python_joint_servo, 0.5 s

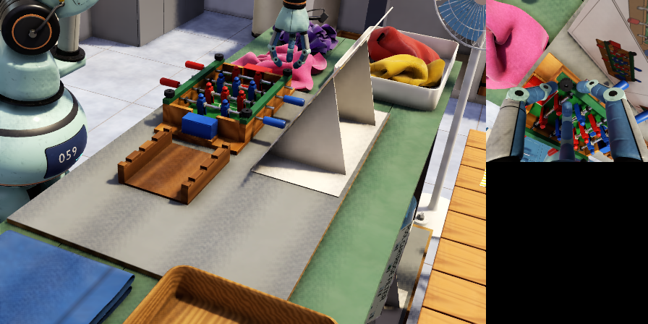R joints -50 47 60 -9 67 129, 400 491 131, 1 0 -100, 24 -97 0, 35, tips 0 -25 146, 22 13 146, -22 13 147. Torso joints 229. Base. Camera 885 -962 726, -32 79 -52, 91 41 6
arm.servo_j([-0.874, 0.820, 1.052, -0.148, 1.163, 2.252])
arm.gripper.move(0.035)
arm.move_thumb(0.000, -0.025, 0.146)
arm.move_index(0.022, 0.013, 0.146)
arm.move_middle(-0.022, 0.013, 0.147)
torso.move(0.229)
base.move(0.000, 0.000, 0.000)

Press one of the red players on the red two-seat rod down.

arm.servo_j([-0.908, 0.641, 1.430, -0.155, 0.974, 1.587])
arm.gripper.move(0.025)
arm.move_thumb(0.000, -0.020, 0.146)
arm.move_index(0.017, 0.010, 0.145)
arm.move_middle(-0.016, 0.010, 0.146)
